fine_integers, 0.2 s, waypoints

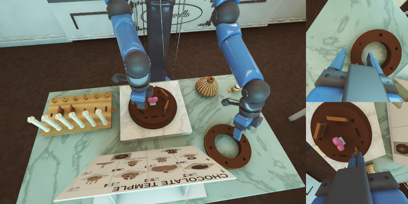R 531 -63 112, 0 0 -100, 100 -9 0, 7. L 604 371 39, 26 22 -94, 64 -77 0, 66. Base. Camera 846 -6 635, -53 -2 -85, -4 100 1
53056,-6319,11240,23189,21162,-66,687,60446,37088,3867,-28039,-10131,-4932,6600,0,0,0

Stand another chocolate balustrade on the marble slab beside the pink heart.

54227,-3021,11284,21512,22862,8,418,60447,37084,3866,-28043,-10131,-4932,6600,-9,-8,1
